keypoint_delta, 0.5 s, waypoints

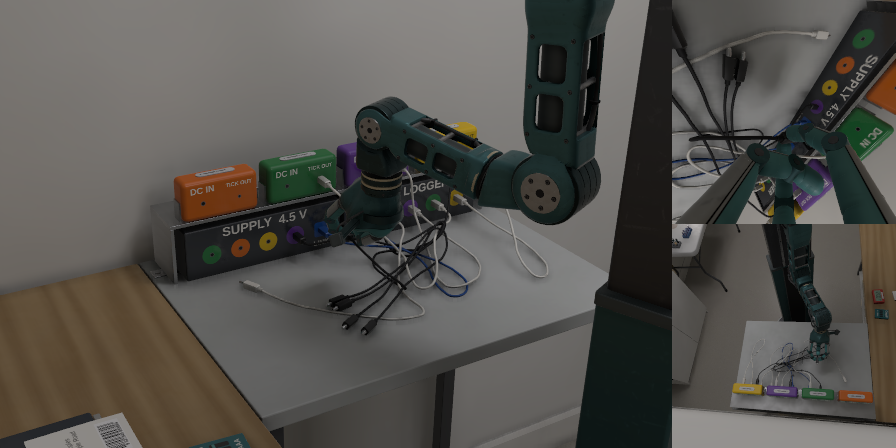R 26 641 1322, -29 74 60, -32 -67 67, 21, tips 0 30 106, 11 6 152, -12 7 152. Base. Camera 1563, 0 43 90, 100 0 0

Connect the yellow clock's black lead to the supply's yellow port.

R475504502490495500497516480i487493493m518489489
